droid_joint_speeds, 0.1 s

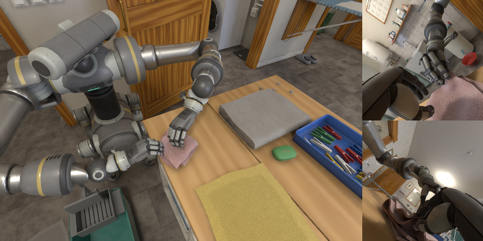R joints 128 30 -102 106 -137 -21 -143, 633 149 40, 0 83 -56, 0 56 83, 0, tips 13 30 106, 20 44 106, 2 43 108, -11 39 103, -23 40 92. L joints -34 99 83 122 118 -39 -42, 660 207 69, 31 -23 -92, -32 88 -33, 19, tips 13 -23 104, 17 -54 105, 3 -54 105, -11 -54 102, -23 -57 92. Torso joints 65. Camera 982 64 563, -60 30 -74, 44 90 0

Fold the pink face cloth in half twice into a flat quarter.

[0.00, 0.00, 0.00, 0.00, 0.00, 0.00, 0.00, 1.00, 0.000, 0.000, 0.000, 0.000, 0.000, 0.000, 0.000, 0.000, 0.000, 0.000, 0.000, 0.000, 0.000, 0.000, 0.000, -0.02, -0.12, -0.04, 0.11, 0.05, 0.02, -0.09, 0.85, 0.000, -0.010, 0.000, 0.000, 0.026, 0.000, 0.000, 0.015, 0.000, 0.000, 0.012, 0.000, -0.001, 0.020, 0.000, 0.000]
